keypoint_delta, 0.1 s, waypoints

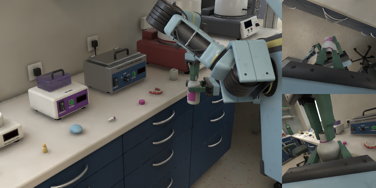R 212 590 1403, -100 0 -7, -7 0 100, 55. L 230 543 1405, 0 100 0, 57 0 82, 23. Camera 1561, -1 41 91, 100 1 0

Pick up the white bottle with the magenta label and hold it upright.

R500500500500500505500500496 L499500500498499496503499503
